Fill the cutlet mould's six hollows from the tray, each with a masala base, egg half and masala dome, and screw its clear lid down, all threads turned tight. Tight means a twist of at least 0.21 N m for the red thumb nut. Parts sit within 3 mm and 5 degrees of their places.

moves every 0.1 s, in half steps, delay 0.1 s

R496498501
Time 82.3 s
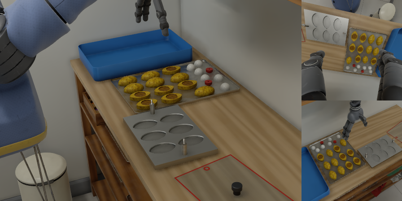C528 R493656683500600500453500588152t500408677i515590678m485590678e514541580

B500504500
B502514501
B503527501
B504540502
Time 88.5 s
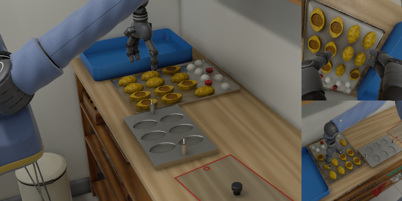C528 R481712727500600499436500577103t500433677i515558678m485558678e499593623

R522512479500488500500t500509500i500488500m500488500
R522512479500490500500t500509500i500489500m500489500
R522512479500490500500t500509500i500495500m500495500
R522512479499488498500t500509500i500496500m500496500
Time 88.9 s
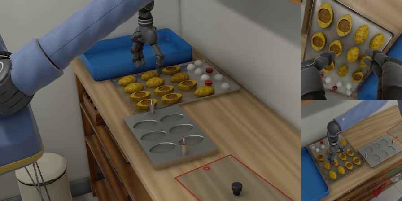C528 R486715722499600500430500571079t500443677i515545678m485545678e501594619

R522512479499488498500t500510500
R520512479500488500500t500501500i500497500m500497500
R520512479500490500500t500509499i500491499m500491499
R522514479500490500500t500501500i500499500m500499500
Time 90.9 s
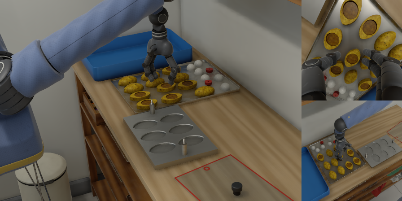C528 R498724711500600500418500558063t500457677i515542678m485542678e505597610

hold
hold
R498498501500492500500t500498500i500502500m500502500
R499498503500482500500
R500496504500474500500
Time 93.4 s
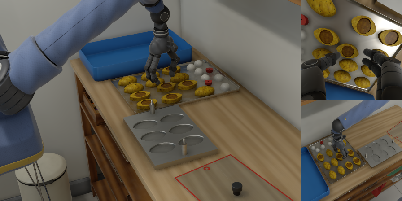C528 R500724716500600500427499432066t500455677i515543678m485543678e495585619

R498496507502464499500e503506503
R501498504500466500500e516522498
R501500504500466500500
R500498504500466500500
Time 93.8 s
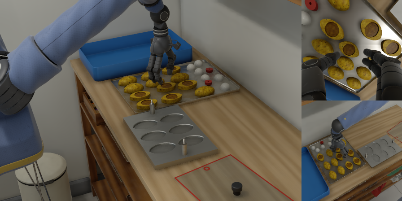C528 R500724717500600500448500415066t500455677i515543678m485543678e496587618

R498496505500466500500
R496496506499464498500
R498498505499466498500
R500498504500474500500
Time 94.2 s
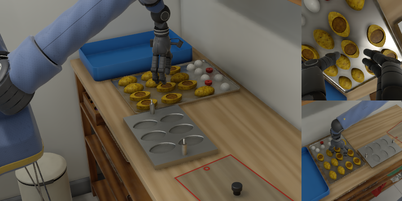C528 R500724718500600500473500404066t500455677i515543678m485543678e494584621

R499498503500484500500e511516500
R498498501500490500500e517524495
Re516522496
hold
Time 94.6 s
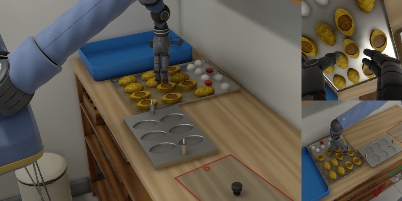C528 R501724718500600500484500401066t500455677i515543678m485543678e496587620

hold
hold
R498504501
R498514501
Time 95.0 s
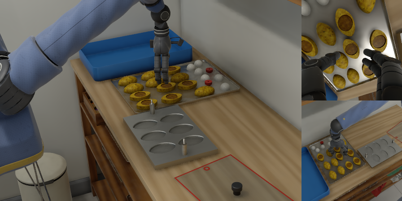C528 R500724719500600500484500401066t500455677i515543678m485543678e496587620

R498530501
R500538500
R500534500
R498522501
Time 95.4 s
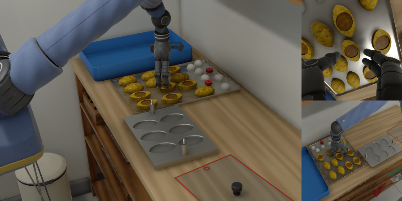C528 R501731719500600500484500401066t500455677i515543678m485543678e499592621

R496516500
R496512500
R496510501
R498508501
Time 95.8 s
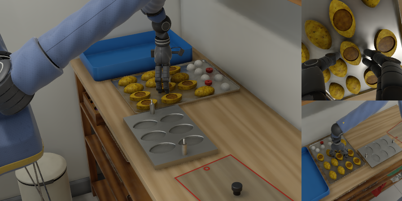C528 R501735718500600500484500401066t500455677i515543678m485543678e500594622

R498504501
hold
hold
R498496501i500501501m500501501
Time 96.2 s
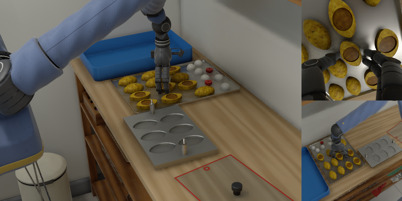C528 R501736719500600499484499401066t500455677i515543678m485543678e500595623

R498490501
R498490501
hold
hold
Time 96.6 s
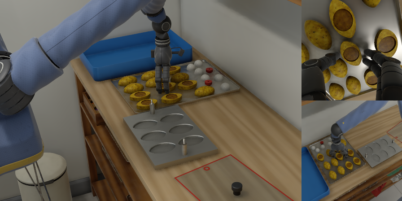C528 R501735719500600500484500401067t500455677i515544679m485544678e500594622

hold
Rt500505500i500495500m500495500
hold
Rt500505500i500495500m500495500
Rt500505500i500494500m500494500
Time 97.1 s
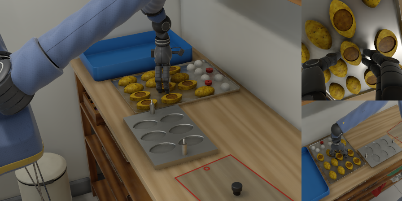C528 R501735719500600500484500401059t500459677i515540679m485540679e500594622

Rt500505500i500494500m500494500
Rt500500499i500494500m500499500
Rt500498500i500494500
Rt500502499i500499499m500498499
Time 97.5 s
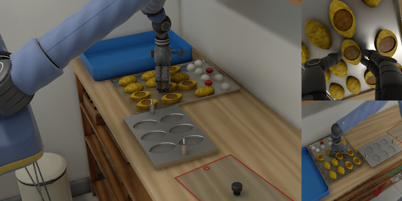C528 R501735719500600500484500401053t500460676i515534679m485538679e500594622

Rt500507499i500498499m500495499
Rt500509499i500498499m500494499
R498492501t500507499
R498480501t500505499i500496499
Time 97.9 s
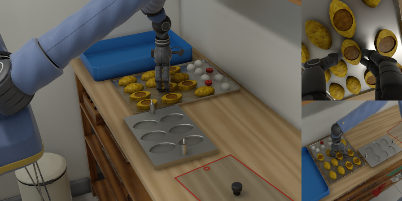C528 R501734719500600500484500401050t500463676i515535678m485536678e500594622

R497462497
R499442492
R502434473
R505436448500502500500e491460445
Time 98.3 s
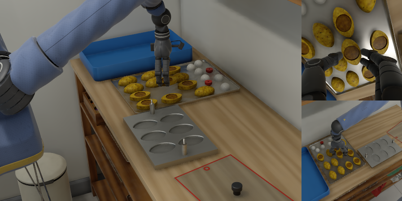C528 R501724716500600500484500401049t500463676i515534678m485536678e498588616

R509448425
R513458409
R516468399
R516474395498502501500e498482404
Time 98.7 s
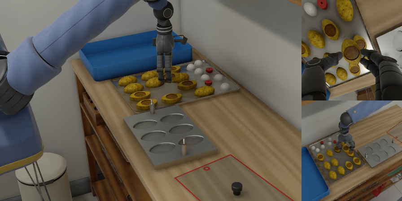C528 R505715697500600501483501401049t500463676i515534678m485536678e498581596

R516480393
R515488391
R515494391
R516496393497502499500e494502403
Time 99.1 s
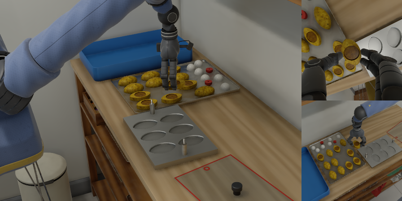C528 R509712673500600501482501402049t500463676i515534678m485536678e497579572

R516498393e490504405
R515496391e487508402
R517496390498502501500e485514398
R517496392e482516400
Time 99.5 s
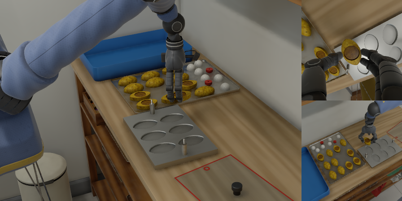C528 R513712648500600501481501402049t500463676i515534678m485536678e494580549

R516498393e480520400
R516500393497502499500e478524401
R515514397e491552400
R513532409e510594401
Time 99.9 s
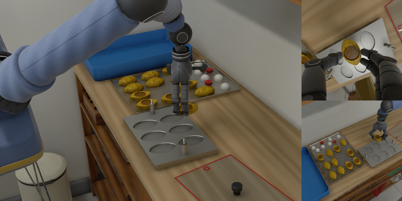C528 R517713625500600501480501402049t500463676i515534678m485536678e490587525

R511544429e521608417
R507546452e522592446
R502536473e516562470
R498520490
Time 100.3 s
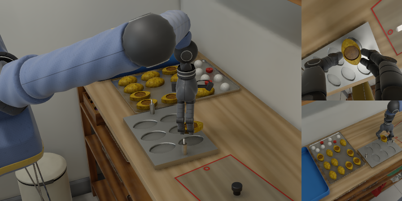C528 R519723613500600500480500402049t500463676i515534678m485536678e493606512

R497506497
R497500499
hold
hold
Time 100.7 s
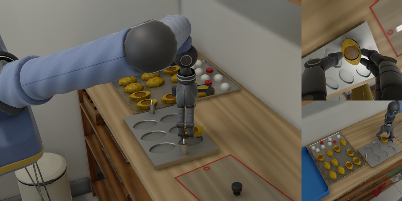C528 R519725612500600500480500402049t500463676i515534678m485536678e493607512

hold
hold
R496504500500490500500
R497514497500480500500
R497520497500484500500
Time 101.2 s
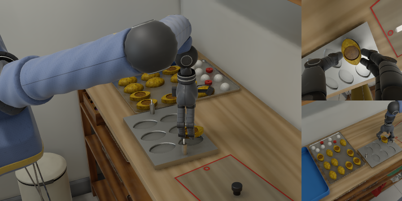C528 R519726612500600500485500401049t500463676i515534678m485536678e494608512

R497522499500490500500
R496518501
R496512501
R498504501
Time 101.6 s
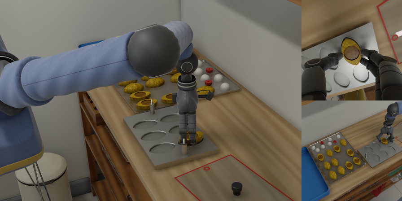C528 R519730611500600500492500400049t500463676i515534678m485536678e495610512

R498500501
hold
hold
Rt500503499i500498499
Rt500501500i500499500m500499500
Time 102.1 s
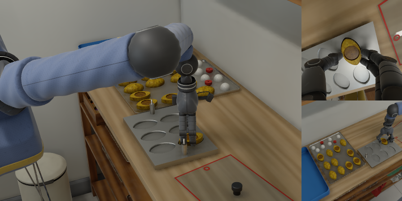C528 R519731612500600500491500400049t500463676i515534678m485536678e495611512

Rt500499500i500501500m500501500
Rt500498500i500502500m500503500
Rt500497500i500504500m500504500
Rt500496500i500505500m500505500
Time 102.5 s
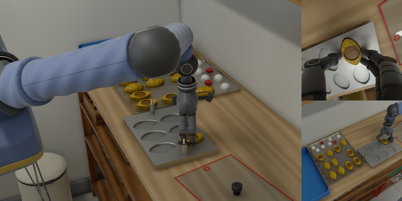C528 R519731612500600500491500400053t500461676i515536678m485538678e495611512

Rt500494500i500508500m500506500
Ri500506500
hold
hold
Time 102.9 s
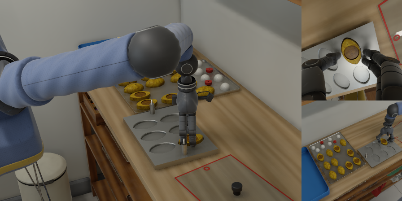C528 R519731612500600500491500400065t500456676i515543678m485542678e495611512

R498496501
R498486501m500503500
R496474501
R495456509e491480499
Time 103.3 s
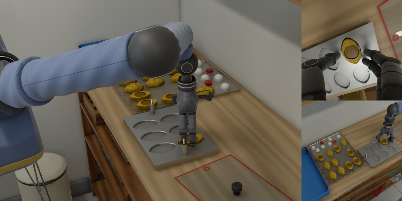C528 R519729612500600500491500400066t500455676i515543678m485544678e495610512

R494438522500498500500m500501500e492468512
R492432544500496500500m500499500e497460531
R489436565500492500500m500499500
R486456585500488500500
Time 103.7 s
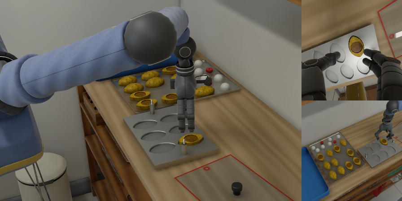C528 R518716620500600500495500400066t500455676i515543678m485544678e494600519

R483478599500484500500e527466590
R484492605500482500500e529470600
R484496607500482500500e526478599
R482498606500482500500e526486597
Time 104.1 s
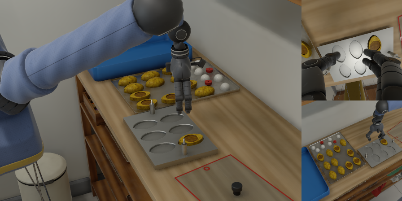C528 R515713643500600499507499400066t500455676i515543678m485544678e500593541

R482496606502482499500e521488597
R482496606502482499500e517490597
R483498608503482501500e515494597
R484500605503484501500e510496597
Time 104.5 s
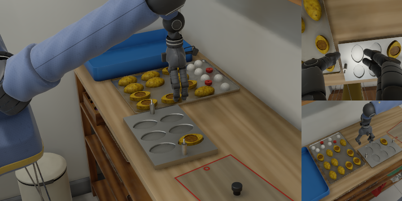C528 R511713666500600499521499402066t500455676i515543678m485544678e503589565

R484502605502484499500
R484516597502484499500
R486532585502486499500
R490540562502492499500
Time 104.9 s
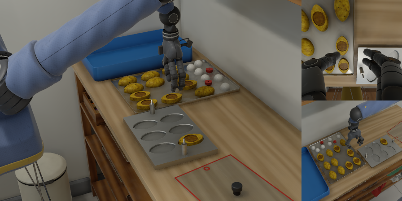C528 R508717688500600499532499405066t500455676i515543678m485544678e505590586

R492538540502496499500
R495526519
R497514508
hold
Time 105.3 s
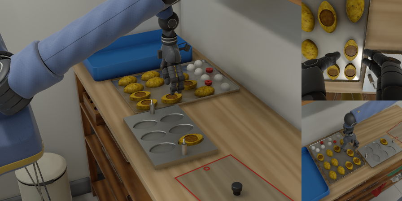C528 R507724693500600499534499406066t500455676i515543678m485544678e506594593

R496500501
Re499500503
hold
hold
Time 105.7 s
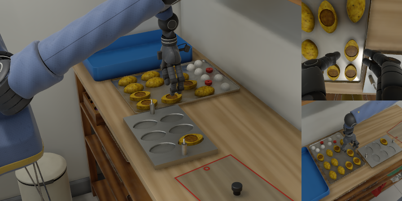C528 R507724694500600500534500406066t500455676i515543678m485544678e506594593

hold
R498504501t500501500i500499500m500499500
R498512501t500504500i500497500m500497500
R498524501t500503500
R496534501t500502500i500498500
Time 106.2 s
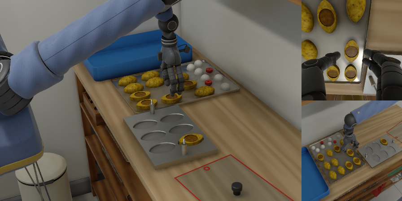C528 R507726694500600500534500406063t500457676i515542678m485543678e507596594

R496534501t500505499i500496499m500496499
R498524501t500501500i500499500m500499500
R498516501t500504500i500497500m500497500
R496512501t500499501i500500501m500499501
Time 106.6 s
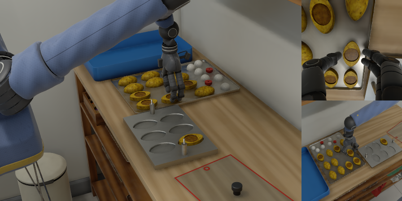C528 R507733694500600500534500406057t500460676i515540678m485540678e509600595

R496506501m500499500
hold
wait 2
Rt500505500i500494500m500495500
hold
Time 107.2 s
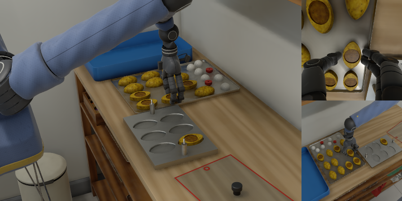C528 R507735694500600500534500406057t500460677i515540678m485539678e509600595

Rt500505500m500495500
Rt500501500i500499500m500499500
Rt500504499i500497499m500498499
Rt500506498i500496499m500496499
R498492501
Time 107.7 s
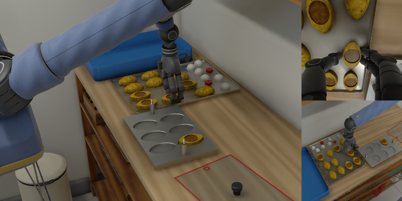C528 R507735694500600500534500406049t500463677i515535678m485535678e509600595

R498482501i500496499
R497464497t500505499
R497444493e486468482
R499440477m500496499
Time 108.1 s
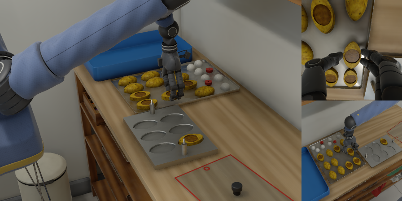C528 R507728693500600500534500406048t500464676i515535678m485535678e507596593

R501452454
R504472428
R509488408
R508496396e497502400
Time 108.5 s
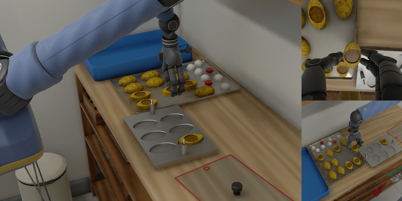C528 R509721678500600500534500406048t500464676i515534678m485535678e506593577

R508498389e491502396
R509496391e490508394
R509496391e488514393
R507498394e484516394
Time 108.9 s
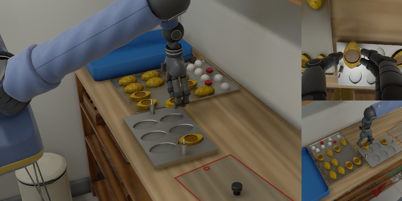C528 R511721654500600501534501406048t500464676i515534678m485535678e503594553

R506502396e482520400
R507504413e487530413
R505510436497498499500e501548431
R502512461e506546455
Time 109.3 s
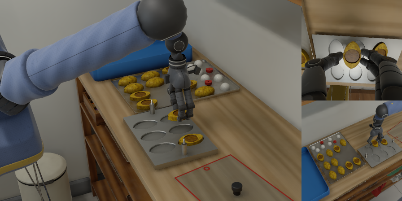C528 R513723635500600501535501406048t500464676i515534678m485535678e501600532

R499510481
R498504494
R497498499
hold
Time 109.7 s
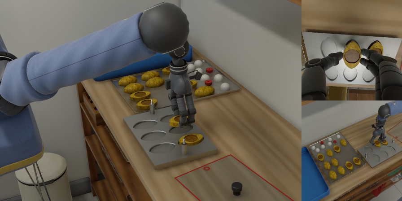C528 R513725632500600500535500406048t500464676i515534678m485535678e501603530

hold
R498498501
hold
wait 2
R497504503500502500500
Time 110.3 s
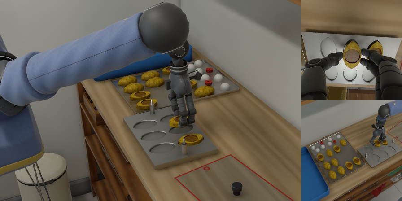C528 R514725632500600500535500406048t500464676i515534678m485535678e501603530

R498512505
R500518504
R499520503
R498518501
